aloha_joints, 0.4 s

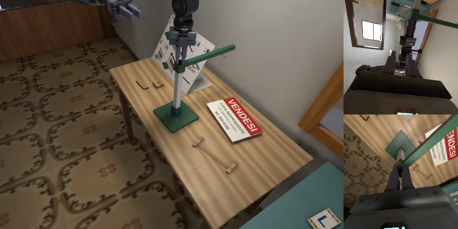R joints 23 85 -45 105 -71 -10 -138, 330 -506 327, -2 0 -100, 90 -43 -2, 12. L joints -16 -6 -54 105 -19 -21 -12, 225 -306 440, 28 -95 -10, 96 28 -2, 28. Torso joints 630. Base. Camera -38 -1130 790, 32 60 -74, 89 -45 3
[-0.285, -0.100, -0.951, 1.830, -0.335, -0.361, -0.201, 0.30, 0.399, 1.479, -0.781, 1.838, -1.245, -0.172, -2.403, 0.13, 0.630, 0.000, 0.000, 0.000]

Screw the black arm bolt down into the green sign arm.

[-0.284, -0.101, -0.950, 1.830, -0.335, -0.361, -0.202, 0.30, 0.375, 1.475, -0.751, 1.832, -1.250, -0.172, -1.558, 0.00, 0.630, 0.000, 0.000, 0.000]
